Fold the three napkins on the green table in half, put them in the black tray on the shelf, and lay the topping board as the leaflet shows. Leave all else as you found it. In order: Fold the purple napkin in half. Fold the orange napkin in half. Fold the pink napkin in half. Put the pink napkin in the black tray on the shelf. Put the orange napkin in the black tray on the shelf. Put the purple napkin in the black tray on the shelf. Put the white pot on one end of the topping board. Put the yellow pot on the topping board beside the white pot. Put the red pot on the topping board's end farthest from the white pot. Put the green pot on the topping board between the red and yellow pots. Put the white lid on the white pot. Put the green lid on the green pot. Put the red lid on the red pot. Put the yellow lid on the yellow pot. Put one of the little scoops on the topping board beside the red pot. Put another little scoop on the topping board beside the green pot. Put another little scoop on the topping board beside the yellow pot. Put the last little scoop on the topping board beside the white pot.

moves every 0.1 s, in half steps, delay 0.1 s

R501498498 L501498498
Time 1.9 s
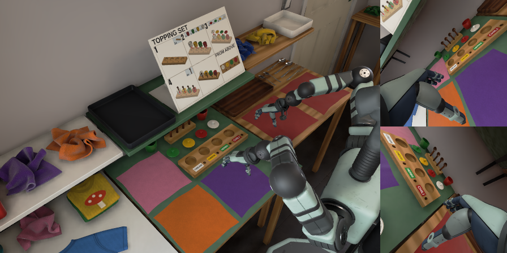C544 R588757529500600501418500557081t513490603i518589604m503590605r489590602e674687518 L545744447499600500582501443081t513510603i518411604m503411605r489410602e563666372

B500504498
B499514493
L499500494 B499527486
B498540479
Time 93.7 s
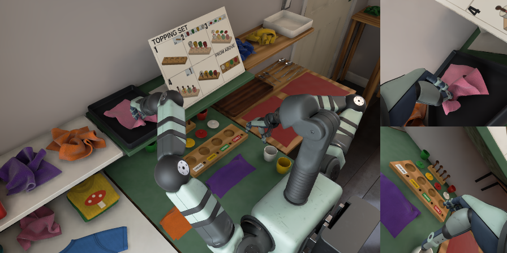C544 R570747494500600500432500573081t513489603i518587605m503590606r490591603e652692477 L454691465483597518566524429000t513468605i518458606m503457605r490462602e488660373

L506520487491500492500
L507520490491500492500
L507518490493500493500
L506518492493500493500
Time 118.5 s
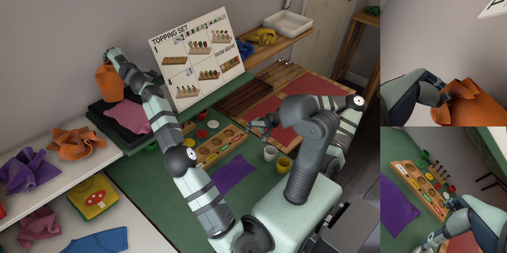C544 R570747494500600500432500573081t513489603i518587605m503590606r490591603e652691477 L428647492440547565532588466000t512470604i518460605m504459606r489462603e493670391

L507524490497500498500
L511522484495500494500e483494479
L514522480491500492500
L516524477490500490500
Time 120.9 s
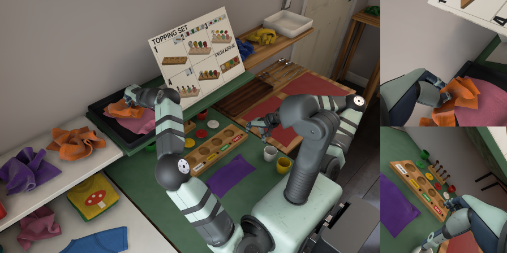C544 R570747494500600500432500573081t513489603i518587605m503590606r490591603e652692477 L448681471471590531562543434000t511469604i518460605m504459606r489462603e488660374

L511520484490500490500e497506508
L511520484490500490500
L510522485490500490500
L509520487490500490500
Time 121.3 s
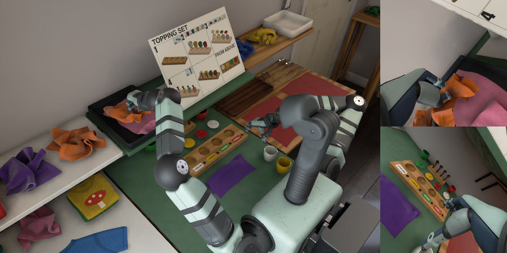C544 R570747494500600500432500573081t513489603i518587605m503590606r490591603e652691477 L450686468477594524564533431000t511469604i518460605m504459606r489462603e488661374

L509520487490500490500
L508520488491498492500
L508520488491500492500
L507518490491500492500
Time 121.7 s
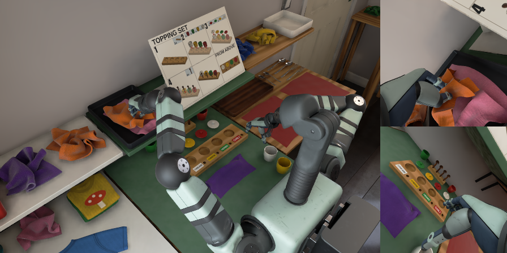C544 R570747494500600500432500573081t513489603i518587605m503590606r490591603e652691477 L452690466484597517566524429000t511469604i518460605m504459606r489462603e488661375

L505518489491500492500
L507520490491500492500
L504520491491500492500
L504518491491500492500
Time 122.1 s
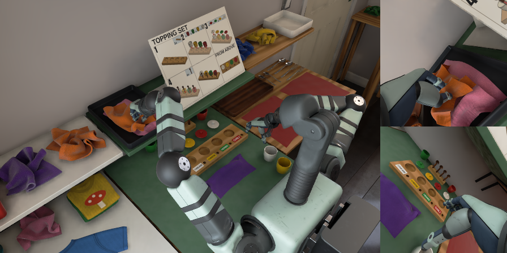C544 R570747494500600500432500573081t513489603i518587605m503590606r490591603e652691477 L454695465490599511567515428000t511469604i518460605m504459606r489462603e489662377

L505516493493500493500
L503510495
hold
hold
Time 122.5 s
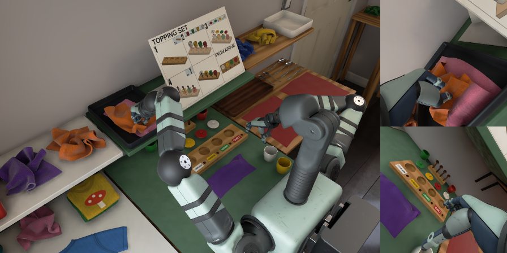C544 R570747494500600500432500573081t513489603i518587605m503590606r490591603e652691477 L455698464494600507568509427000t511469604i518460605m504459606r489462603e489663379

hold
hold
hold
L499500494
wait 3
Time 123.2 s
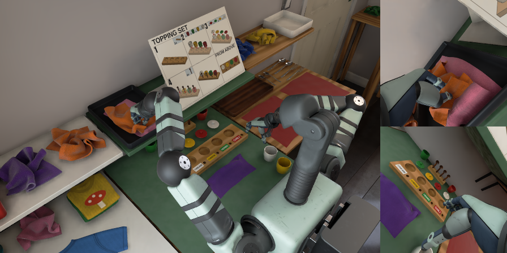C544 R570747494500600500432500573081t513489603i518587605m503590606r490591603e652691477 L454698464494600507568509427000t511469604i518460605m504459606r489462603e489663379

L498486499505500503500
L496472502510500510500
L493464503512500511500
L493464503514500512500
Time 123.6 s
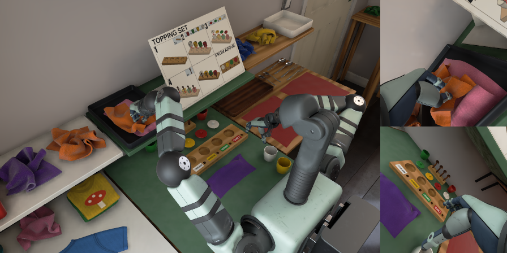C544 R570747494500600500432500573081t513489603i518587605m503590606r490591603e652691477 L454694465490599511567515428000t511469604i518460605m504459606r489462603e489662377

L492464504514500512500
L494464505514500512500
L491464506514500512500
L491464506514500515500
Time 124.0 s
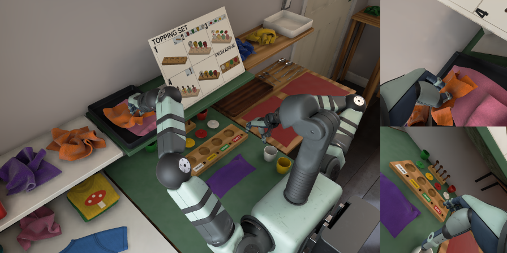C544 R570747494500600500432500573081t513489603i518587605m503590606r490591603e652691477 L452686467481596521566528430000t511469604i518460605m504459606r489462603e489660375

L490462508514500515500
L490460508515500513500
L489458509517500514500
L488458511517500514500
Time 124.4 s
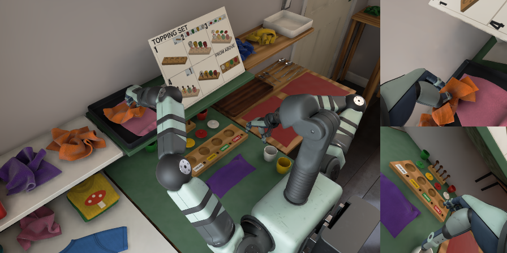C544 R570747494500600500432500573081t513489603i518587605m503590606r490591603e652691477 L449678469472591530562542434000t511469604i518460605m504459606r489462603e489659373

L485458511517500514500
L485458511516500516500e497506505
L486456513517500517500
L485458514517500514500
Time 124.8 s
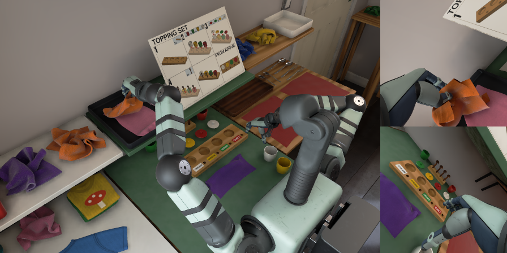C544 R570747494500600500432500573081t513489603i518587605m503590606r490591603e652692477 L446669473462583541556556439000t511469604i518460605m504459606r489462603e489659372

L484460513517500514500
L485462514516500516500
L484464513514500515500
L483464515515500513500
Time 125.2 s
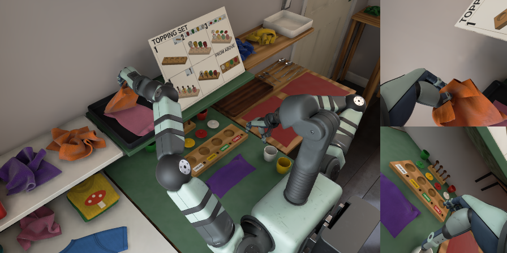C544 R570747494500600500432500573081t513489603i518587605m503590606r490591603e652692477 L442660477453573550549568446000t511469604i518460605m504459606r489462603e489659373

L483464517515500513500
L483464517515500513500
L483466517515500513500
L480468515515500513500
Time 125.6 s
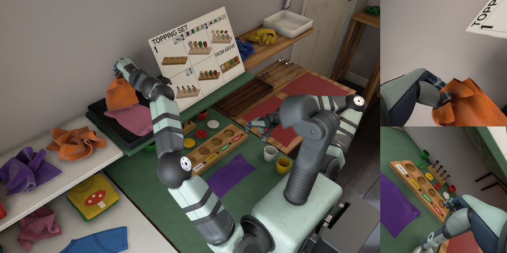C544 R570747494500600500432500573081t513489603i518587605m503590606r490591603e652692477 L438653482447563557543578454000t511469604i518460605m504459606r489462603e490661376

L480468518514500515500
L480468518514500515500
L480470518514500512500
L480472518514500512500
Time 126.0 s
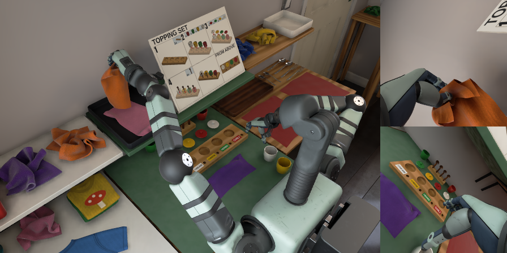C544 R570747494500600500432500573081t513489603i518587605m503590606r490591603e652692477 L434645486441551563534586463000t511469604i518460605m504459606r489462603e490663381

L488482511
L497494501503500502500
L502496494
hold
